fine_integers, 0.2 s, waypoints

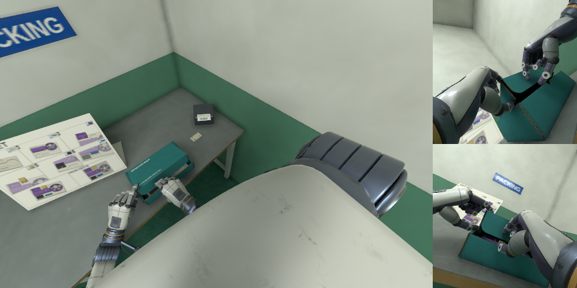R 407 30 891, 75 34 -57, 60 3 80, 12, tips 15 27 124, 16 64 125, 6 43 74, -10 41 66, -22 39 59. L 441 108 903, 68 -67 -29, -8 32 -94, 29, tips 13 -19 124, 15 -82 126, 7 -44 72, -10 -41 64, -22 -39 58. Base. Camera 105 -43 1518, 45 -33 -83, -60 -80 0
40651,3012,89105,15646,19145,11588,1202,1506,2654,12422,1570,6367,12465,638,4346,7408,-990,4055,6577,-2151,3881,5945,44051,10826,90281,-6583,20561,-14230,2899,1318,-1908,12401,1463,-8244,12553,660,-4369,7232,-1000,-4073,6429,-2152,-3913,5842,0,0,0

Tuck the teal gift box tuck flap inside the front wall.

41011,3119,88984,15678,19164,11564,1495,1514,2599,12416,1470,7067,12565,630,4315,7340,-996,4031,6535,-2127,3879,5954,44131,10824,90136,-6622,20598,-14237,3261,1535,-1530,12493,1483,-8120,12554,663,-4374,7170,-1005,-4077,6425,-2071,-3890,5771,1,12,0
